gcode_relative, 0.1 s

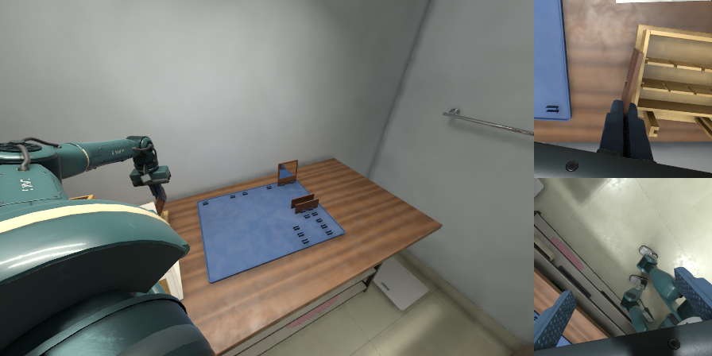R 372 -279 419, -1 0 -100, -76 -65 1, 110. L 269 721 159, 0 0 -100, -79 61 0, 3. Base. Head 40 34. Camera 100 56 623, 63 53 -56, 64 -77 0

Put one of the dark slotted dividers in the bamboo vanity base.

T2 G91 G1 X0.0 Y0.0 Z0.0 A0.0 B0.0 C0.0 S0.2
M100 (base) -11.0 8.7 2.0
